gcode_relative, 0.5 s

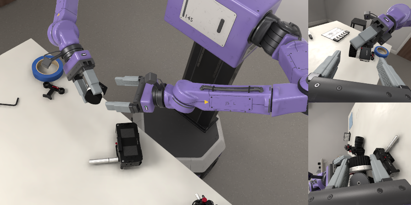R 592 -62 974, 28 90 -34, 21 -40 -89, 49. L 549 -10 991, 44 -83 -34, -88 -47 0, 86. Camera 1055 417 1840, -53 -30 -79, -65 75 14

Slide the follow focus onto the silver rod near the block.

T1 G91 G1 X0.0 Y0.0 Z0.0 A0.0 B0.0 C0.0 S38.7
T2 G91 G1 X11.4 Y-22.4 Z-9.8 A0.5 B0.2 C0.0 S86.0
